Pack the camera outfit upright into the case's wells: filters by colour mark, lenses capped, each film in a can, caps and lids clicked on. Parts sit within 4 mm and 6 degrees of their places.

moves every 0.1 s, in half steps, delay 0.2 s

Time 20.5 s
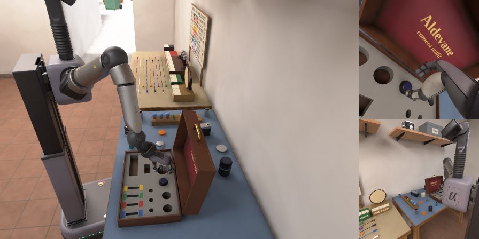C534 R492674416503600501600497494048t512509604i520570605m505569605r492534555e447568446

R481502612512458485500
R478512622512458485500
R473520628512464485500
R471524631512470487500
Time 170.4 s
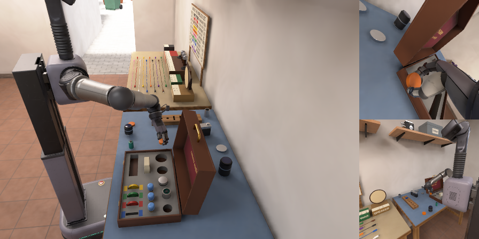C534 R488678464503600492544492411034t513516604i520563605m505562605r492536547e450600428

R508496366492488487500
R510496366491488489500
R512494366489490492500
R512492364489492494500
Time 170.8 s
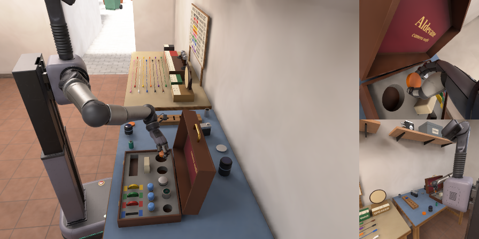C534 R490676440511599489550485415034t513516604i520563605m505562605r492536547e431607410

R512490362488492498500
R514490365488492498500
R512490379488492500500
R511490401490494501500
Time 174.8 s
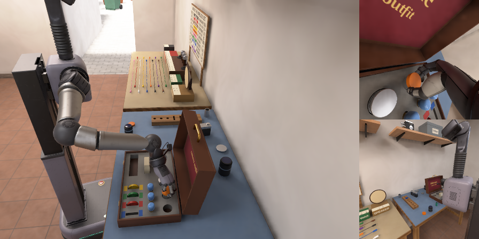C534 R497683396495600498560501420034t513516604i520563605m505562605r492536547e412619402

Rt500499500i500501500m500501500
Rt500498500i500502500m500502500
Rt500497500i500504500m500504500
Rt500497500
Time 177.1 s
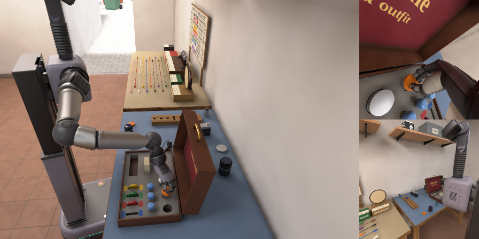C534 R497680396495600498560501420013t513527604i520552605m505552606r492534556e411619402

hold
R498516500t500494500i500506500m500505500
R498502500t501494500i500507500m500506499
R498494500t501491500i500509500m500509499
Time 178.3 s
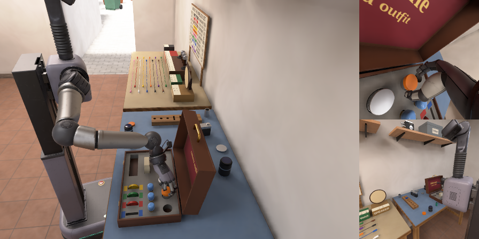C534 R496680396495600498560501420051t513507604i520572605m505571605r492534556e411619402

R500520502i500496500m500495500
Ri500496500m500495500
Rt500504500i500495500m500495500
Rt500504500i500495500m500495500
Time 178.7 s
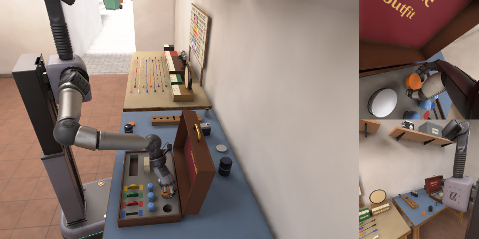C534 R497683396495600498560501420043t513512604i519568605m505567605r492534556e412619402

Rt500499500i500494500m500498500
Rt500501500i500499500
Rt501509499i500497499m500496499r500500499
Rt501517497i500494498m500493498r500500497
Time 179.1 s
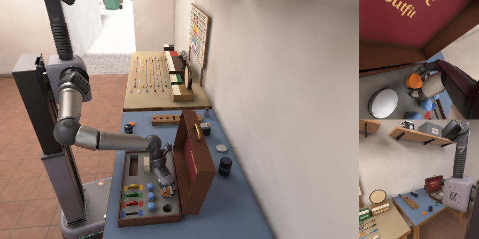C534 R497684396495600498560501420037t513513604i520563606m505563605r492534556e412619402

Rt501520496i499491498m500491497
R500496502t501518496
R500488502t501514498i499493499m500492498r500500498
R500478502t501513498m500493498r500500498
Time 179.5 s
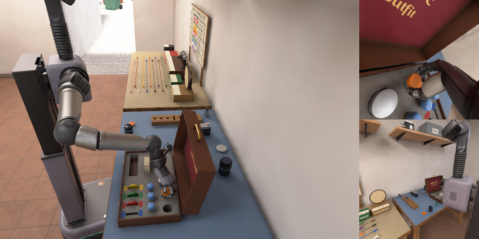C534 R497684396495600498560501420035t513515604i520562605m505563605r492534553e412619402

R498470502r500500498
R498470502r500500498
R500478502
Rr500500498
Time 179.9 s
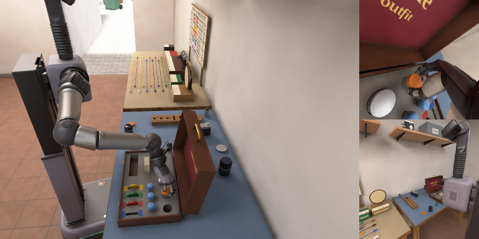C534 R497681396495600498560501420035t513515604i520562605m505563605r492534551e411619402

R500496502
hold
Rr500501499
R500504502
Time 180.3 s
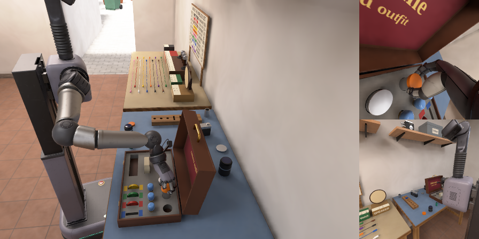C534 R497678396495600498560501420035t513515604i520562605m505563605r492534549e411619402

R500516502
R500526502r500501499
R500528502
R500520502
hold
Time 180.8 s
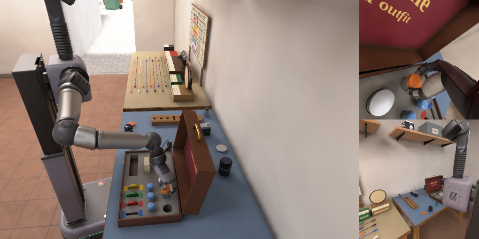C534 R497681396495600498560501420035t513515604i520562605m505563605r492535548e411619402

Rt501508499i500496500m500496499
Rt500501500i500499500m500499500
Rt500499500i500501500m500501500
Rt500498500i500503500m500503500
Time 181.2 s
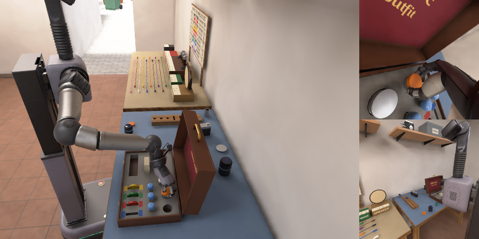C534 R497684396495600498560501420035t513515604i520562605m505563605r492536547e412618402

Rt500497500i500504500m500504500
Rt500495500i500506500m500506500r500499501
Rm500504500r500499504
Rr500499504
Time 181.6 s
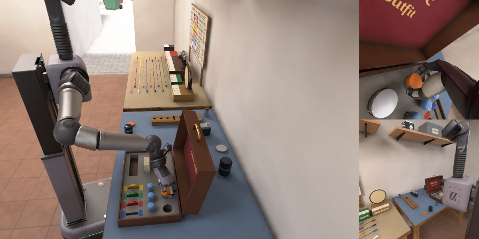C534 R497684396495600498560501420041t513512604i520565605m505566605r492536547e412619402

Rt500499500m500501500r500499505
Rr500499504
Rr500500503
Rr500500502
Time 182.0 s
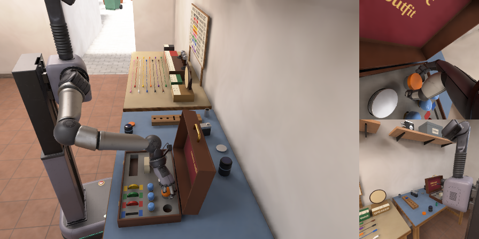C534 R497684396495600498560501420049t512508604i520570605m505570605r492534552e412619402

hold
hold
R500490502
R500482502
R500470502
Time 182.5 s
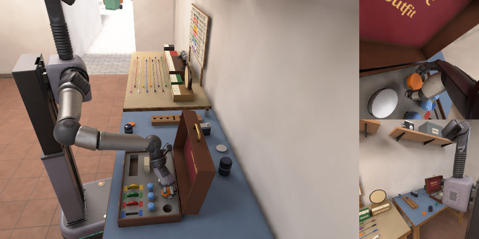C534 R497684396495600498560501420049t512508604i520570605m505570605r492534555e412619402

R497464508t500504500i500496500m500496500
R491460539500496500500t500512500i500488500m500488500
R484462575498494498500t500512500i500488500m500488500
R478468606498490498500t500511500i500495500m500493500
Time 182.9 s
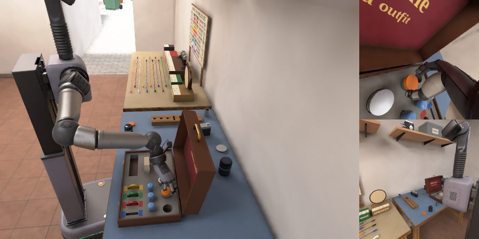C534 R496679397495600498560501420045t512510605i520567605m505568605r492534555e411619402

R478476624498486498500t500503500i500496500m500495500
R479482630498484498500t500503500i500497500
R481486633500482498500t500503499i500496499m500497499
R481490633500482498500t500502500i500499500m500499500
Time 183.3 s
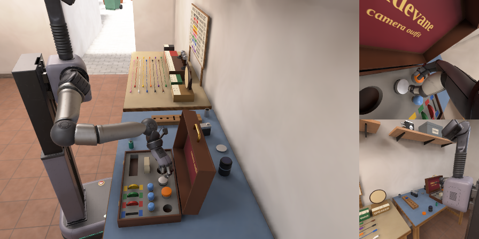C534 R493674414497600497565499424024t512521605i520558605m505557605r492534555e409619402

R482492635500482500500
R486492635500482498500
R490492636500482498500
R494494634500480498500
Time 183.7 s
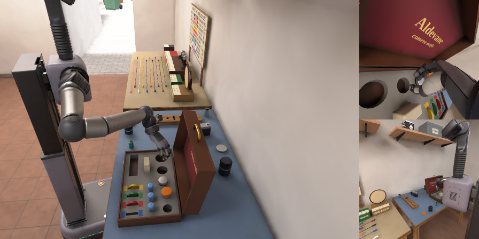C534 R490672437499600496573498432020t512523605i520556605m505555605r492534555e416615403

R498494635502478498500
R504496636502476498500
R511496635504476499500
R521498634504474501500e587462590
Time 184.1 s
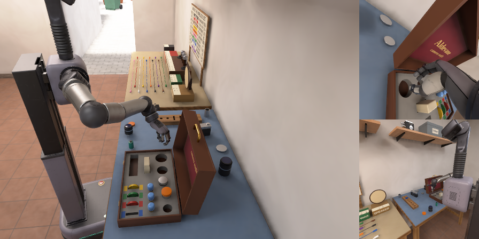C534 R489671460501600496581497441020t512523605i520556605m505555605r492534555e433606411

R529500631504472501500
R540500628506468501500
R548502623506466499500
R557502618506464501500
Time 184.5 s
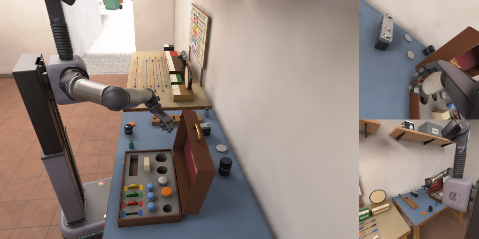C534 R493671483502600498589498455020t513523605i520556605m505555605r492534555e449598427

R563504617506464501500
R570504614504464501500
R570506614504462501500e531514585
R568506614502462500500e527520586
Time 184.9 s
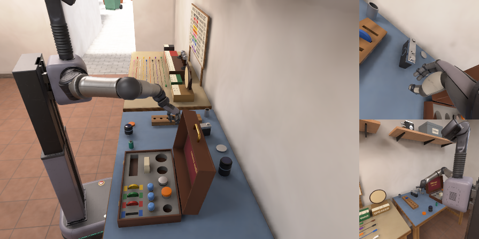C534 R503672504501600501597500474020t513523605i520556605m505555605r492534555e458595442

R563504617502462500500
R557504620500464500500
R549506619498468498500
R538510608498474498500
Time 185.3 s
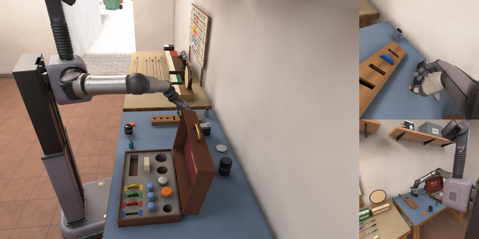C534 R514674524499600502600501496020t513523605i520556605m505555605r492534555e463598458

R529514589498482498500
R519510555498490498500
hold
hold
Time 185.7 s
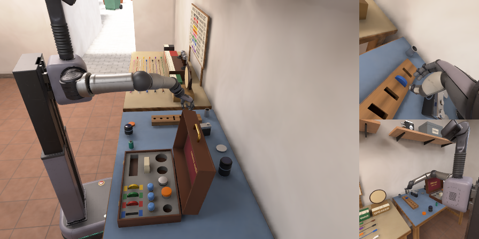C534 R521676543499600501599501511020t513523605i520556605m505555605r492534555e464603476

hold
hold
hold
hold
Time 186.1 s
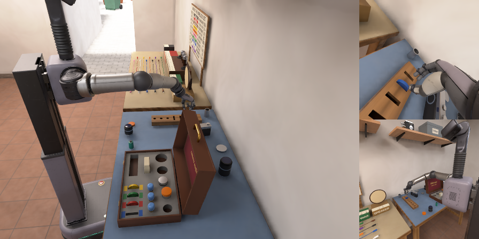C534 R522676544499600500599501512020t513523605i520556605m505555605r492534555e463604480

hold
R496498497
hold
hold
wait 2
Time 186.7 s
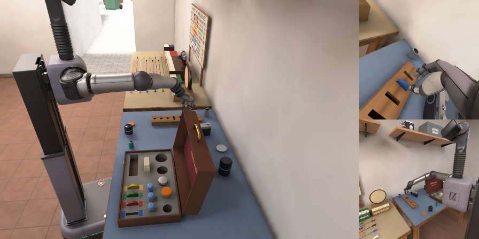C534 R521676544499600500599500512020t513523605i520556605m505555605r492534555e464604479

R496516501t500503499i500498499m500499499
R496534499498498498500t501508498i499496499m500497499r500500499
R496552499t500503500i500499500m500499500r500500501
R496554501t500505499i500498500m500498500r500500499
R496544501t501508498i499495499m500496499r500500497
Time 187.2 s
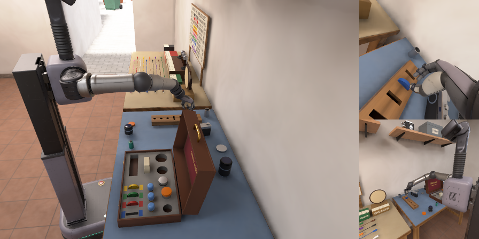C534 R521680544500600500599500513013t513528603i520553605m505554604r492534555e464605480

R496532499t500496501i500500501m500501501r500500501
Ri500502501m500502501r500500502
Rr500500502
hold
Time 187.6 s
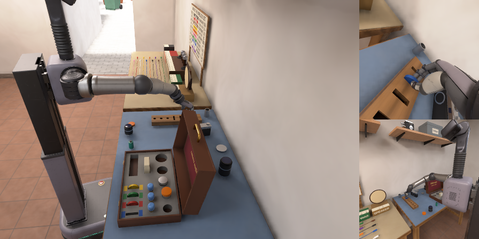C534 R521687544500600500599500513010t513529604i519552605m505552605r492534555e463610482

R498498502t500505500i500495500m500496500
Rt500506500i500494500m500495500
Rt500506500i500493500m500495500
Rt500505500i500493500m500495500
Rt500501500i500498500m500495500
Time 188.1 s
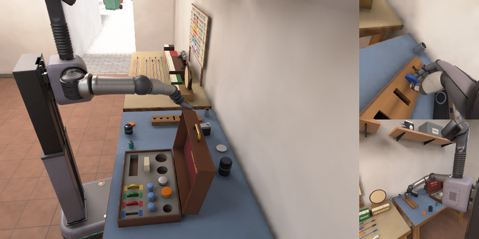C534 R521688544500600500599500513009t513528605i520550606m505551605r492534556e463610482

Rt500503499i500496498m500499499
Rt500509497i499494497m500498498r500500499
Rt501514495i498493497m499496497r500500497
Rt501516494i498492497m499495497
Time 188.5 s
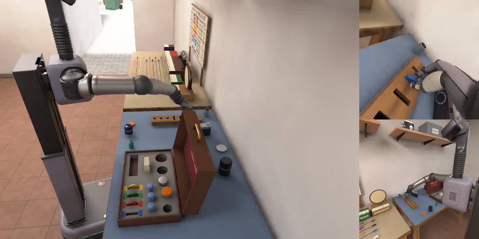C534 R521688544500600500599500513005t513529605i520547606m505547606r492534556e463610482

Rt502515495r500500498
Rt502514495i498491497r500500498
Rr500500498
hold
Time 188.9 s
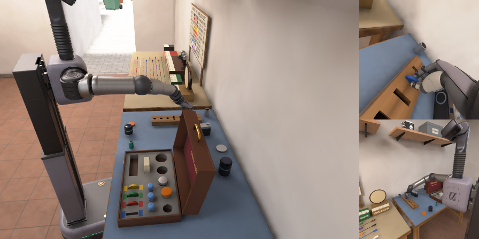C534 R521688544500600500599500513003t512531605i520547606m505547605r492534553e463610482

Rr500500498
hold
hold
Rr500501498
hold
